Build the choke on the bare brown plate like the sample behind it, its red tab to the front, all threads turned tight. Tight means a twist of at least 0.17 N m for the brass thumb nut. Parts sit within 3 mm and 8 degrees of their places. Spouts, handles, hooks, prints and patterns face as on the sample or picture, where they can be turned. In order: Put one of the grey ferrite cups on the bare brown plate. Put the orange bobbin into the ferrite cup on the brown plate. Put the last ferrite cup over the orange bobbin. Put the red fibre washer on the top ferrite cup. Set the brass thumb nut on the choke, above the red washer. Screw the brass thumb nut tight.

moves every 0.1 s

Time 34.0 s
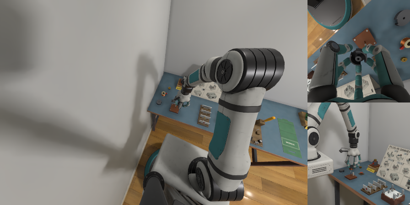C561 R550692356500600497535503593048t500461647i528490648m517522647r483523647l472490649e552548297

R489509504
R486512505
R488512505
R492511502
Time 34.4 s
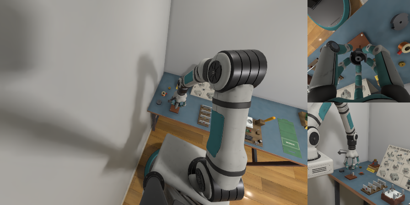C561 R545698359500600497535503593048t500461647i528490648m517522647r483523647l472490649e549552301

R496509500
R499506499
R501506499
R501507499
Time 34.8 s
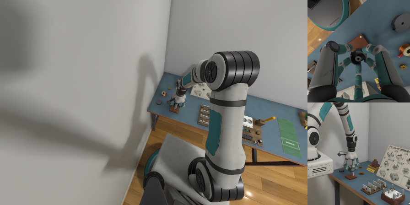C561 R544702359500600497535503593048t500461647i528490648m517522647r483523647l472490649e548554303

R501508499
R500508499
R500507498
R501505498
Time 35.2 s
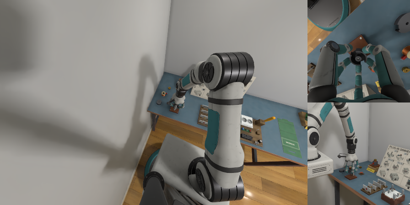C561 R544705359500600497535503593048t500461647i528490648m517522647r483523647l472490649e548557305

R501502499
hold
hold
R500501499
R500505499
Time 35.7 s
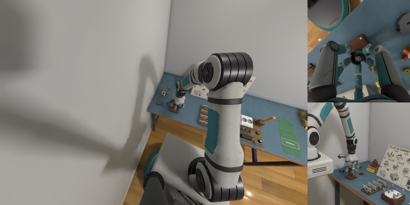C561 R544706359500600497535503593048t500461647i528490648m517522647r483523647l472490649e548558306

R500509499
R501512499
R501511499
R501509499
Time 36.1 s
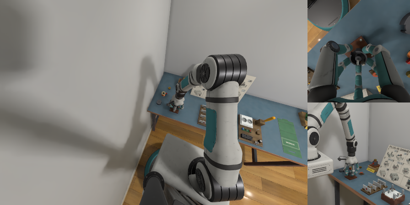C561 R544711359500600497535503593047t500461647i528490648m517522647r483523647l472490649e548561309

R500506498
R500504499
hold
hold
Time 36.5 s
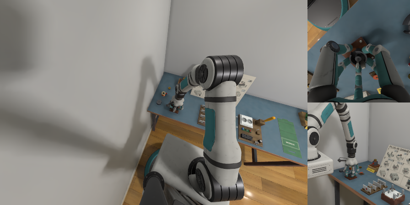C561 R544714359500600497535503593047t500461647i528490648m517522647r483522647l472490649e548563310

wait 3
Ri505498499m503504499r497504499l494498500
Rl495498499
Rm503504499r497504499l495498499
R501499498i507498500m504506500r496506500l494498500
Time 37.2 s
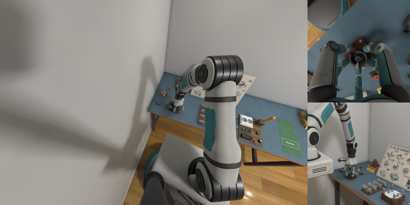C561 R544714359500600497535503593054t500461647i532488647m520526646r480526646l467488648e548563310

Ri507499500m505507501r495507501l494499500
Rm504506501l495499499
hold
hold
Rr500501500
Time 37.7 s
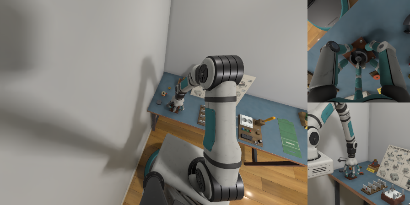C561 R544714359500600497535503593064t500461647i538487647m524532647r476532647l462487647e548563310

hold
hold
R500495499t500498500i500500499
R500491499
R501486499
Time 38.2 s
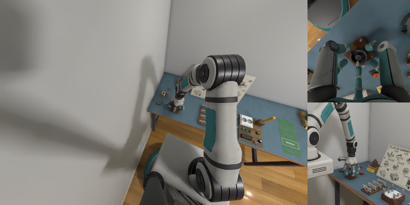C561 R544711359500600497535503593065t500460647i538487646m524533647r476533647l461487647e548561309

R501484499
R500485499500499500500
R499486500500496500500
R497485503500493500500
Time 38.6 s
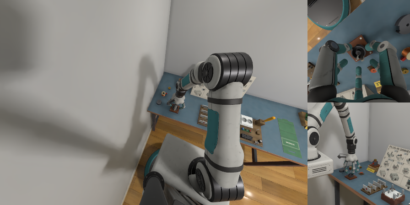C561 R544705359500600497531503595065t500459647i538487646m524533647r476533647l461487647e548557306

R495484508501490500500
R491484515501487500500
R486486521500484501500
R482491528501483501500
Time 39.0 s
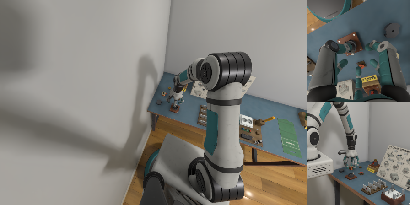C561 R538699368500600498510502599065t500459647i538487646m524533647r476533647l461487647e546556305

R480494532501482500500
R478496534501482500500
R477499535501482501500
R479500533501483501500
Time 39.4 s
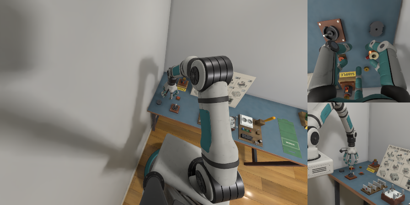C561 R529698383500600498483502598065t500459647i538487646m524533647r476533647l461487647e542564310

R481501530501485500500
R484502525501487500500
R487503519501488500500
R491503513502490501500
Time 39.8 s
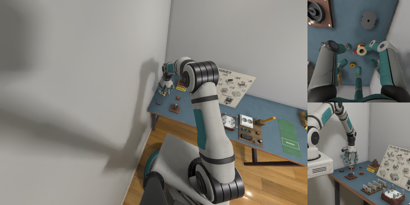C561 R522700394500600499463501593066t500459647i538487646m524533647r476533647l461487647e538573315

R495504509501493501500
R498504504501496500500
R499503501501498500500
R500501500
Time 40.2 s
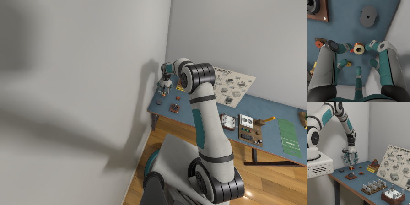C561 R520702396500600500458500591066t500459647i538487646m524533647r476533647l461487647e537576316

R500500499500499500500
hold
hold
hold
R501498498500499500500
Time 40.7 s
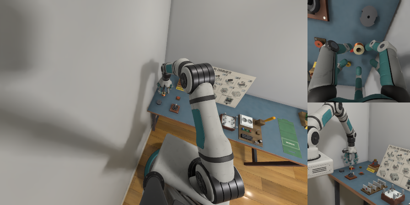C561 R520702396500600500457500590066t500459647i538487646m524533647r476533647l461487647e537577317

R501498499500497500500
R501499499500495500500
R500500499500492500500
R500500498500489500500
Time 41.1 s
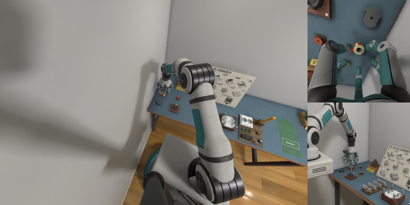C561 R520702396500600500450500587066t500459647i538487646m524533647r476533647l461487647e537577317

R500500498501487500500
R500499498501486500500
R500499499500485500500
R501500499500485500500
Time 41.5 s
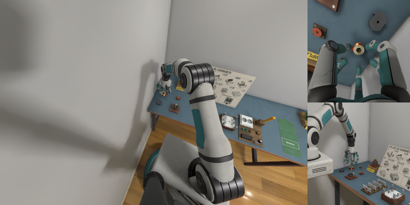C561 R520702396500600500430500572066t500459647i538487646m524533647r476533647l461487647e537577317

R501500498500486500500
R500500498500486500500
R500500499500487500500
R500502499500489500500
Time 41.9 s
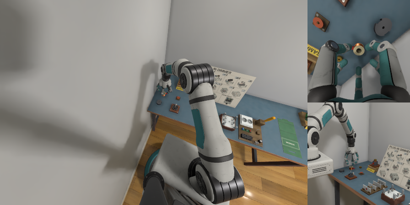C561 R520703396500600500417500556066t500459647i538487646m524533647r476533647l461487647e537577317

R501505498500491500500
R501511498500493500500
R500517499500496500500
R500518499500498500500
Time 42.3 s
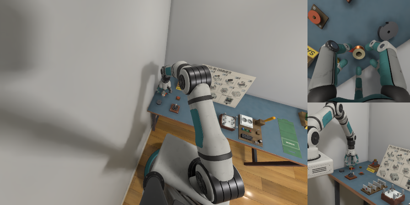C561 R520708396500600500413500549066t500459647i538487646m524533647r476533647l461487647e536581319

R500516499
R501511498
R501506498
R501502498
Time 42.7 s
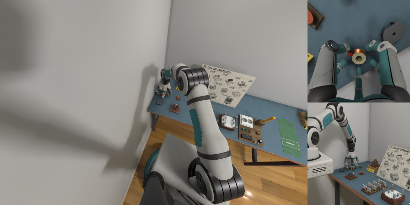C561 R520714396500600500412501548066t500459647i538487646m524533647r476533647l461487647e536585320

R500500499
hold
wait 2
Rt500511500i495502501r503496501l505502501
hold
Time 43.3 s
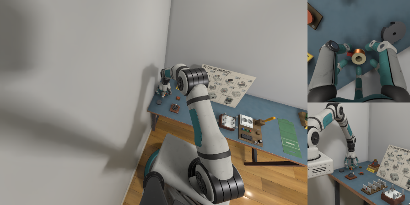C561 R520714396500600500412500548065t500460647i538487646m524533647r476533647l461487647e536585320

Rt500511500i495502501r503496501l505502501
Rt500506500i495502501r503495501l506502500
Ri495502501r504495500l507502500
Ri494502500r504494500l507503499
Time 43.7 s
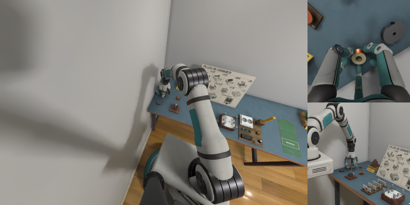C561 R520714396500600500412500548051t500473647i531490648m524533647r480527648l469490648e536585320

Ri493502499r505493499l508503499
Ri492502499r505493499l505502499
Ri494502499
Ri495502499r503497499
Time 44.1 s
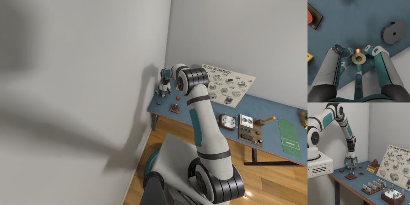C561 R520714396500600500412500548046t500473647i524492648m524533647r485520648l475492647e536585320

Ri492503497r504495497l503501499
Ri490504496r505494496l504501499
Ri489504495r506493496l505501498
Rr507492495l506501498
Ri489504495r508491495
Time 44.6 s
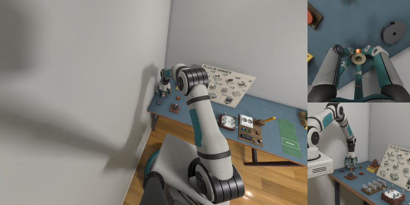C561 R520714396500600500412501548045t500473647i524492648m524533647r485520647l476492647e536585320

R501495498r508492495l507502497
R501490498
R500487499
R500485499
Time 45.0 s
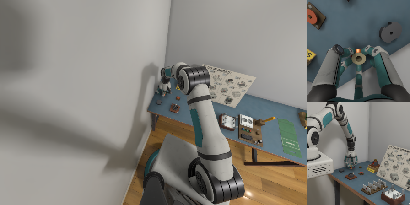C561 R520710396500600500412500548045t500473647i524492648m524533647r486519647l477492647e536583319

R501483499500503501500
R501481498500506500500
R502478496500509500500
R504476493500512500500
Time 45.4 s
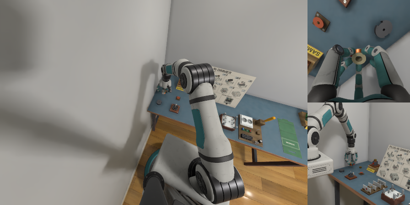C561 R520703395500600500417500555045t500473647i524492648m524533647r486519647l477492647e537577317

R506479491500512500500
R506485489500511500500
R506491489500510500500
R506495490500508500500
